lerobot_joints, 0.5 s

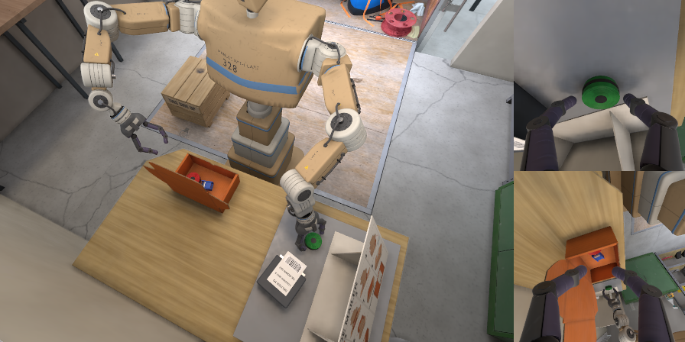R joints 115 33 -122 81 -42 44 -8, 475 -172 1036, -2 57 -82, -95 24 20, 37, tips 0 -27 146, 0 27 146. L joints 100 33 -124 66 -70 -5 101, 507 471 901, 16 38 -91, -92 39 0, 72, tips 0 45 146, 0 -43 147. Torso joints 519. Base. Camera 741 411 1833, -37 -23 -90, -46 89 -4
{"right_j1.pos": 114.9, "right_j2.pos": 33.4, "right_j3.pos": -122.1, "right_j4.pos": 81.1, "right_j5.pos": -41.9, "right_j6.pos": 44.2, "right_j7.pos": -8.3, "right_grip.pos": 30, "right_thumb_x.pos": 0.0, "right_thumb_y.pos": -27.1, "right_thumb_z.pos": 146.0, "right_index_x.pos": 0.0, "right_index_y.pos": 27.0, "right_index_z.pos": 146.5, "left_j1.pos": 99.6, "left_j2.pos": 33.1, "left_j3.pos": -124.4, "left_j4.pos": 66.2, "left_j5.pos": -70.0, "left_j6.pos": -5.5, "left_j7.pos": 101.5, "left_grip.pos": 57, "left_thumb_x.pos": 0.0, "left_thumb_y.pos": 45.1, "left_thumb_z.pos": 146.4, "left_index_x.pos": 0.0, "left_index_y.pos": -43.1, "left_index_z.pos": 146.6, "t1.pos": 519.4, "forward.pos": 0.0, "left.pos": 0.0, "turn_left.pos": 0.0}

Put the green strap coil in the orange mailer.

{"right_j1.pos": 114.9, "right_j2.pos": 33.4, "right_j3.pos": -122.1, "right_j4.pos": 81.2, "right_j5.pos": -41.9, "right_j6.pos": 44.2, "right_j7.pos": -8.3, "right_grip.pos": 30, "right_thumb_x.pos": 0.0, "right_thumb_y.pos": -27.3, "right_thumb_z.pos": 146.0, "right_index_x.pos": 0.0, "right_index_y.pos": 26.7, "right_index_z.pos": 146.1, "left_j1.pos": 98.0, "left_j2.pos": 33.0, "left_j3.pos": -124.5, "left_j4.pos": 65.2, "left_j5.pos": -68.5, "left_j6.pos": -6.0, "left_j7.pos": 101.2, "left_grip.pos": 46, "left_thumb_x.pos": 0.0, "left_thumb_y.pos": 39.4, "left_thumb_z.pos": 146.4, "left_index_x.pos": 0.0, "left_index_y.pos": -34.0, "left_index_z.pos": 146.6, "t1.pos": 519.5, "forward.pos": -0.1, "left.pos": -0.2, "turn_left.pos": 0.0}
